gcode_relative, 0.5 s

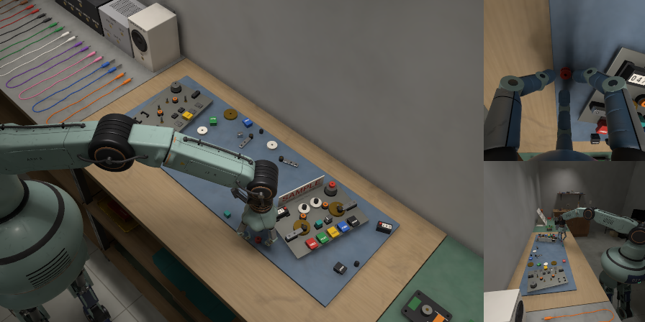R -549 -454 895, 0 -1 -100, -50 -87 1, 28, tips 0 -22 146, 19 11 147, -19 11 146. Base. Camera -1004 109 2085, 43 -47 -77, -72 -70 2

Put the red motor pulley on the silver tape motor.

G91 G1 X2.0 Y-1.7 Z-7.1 A0.4 B0.3 C0.5 S27.7
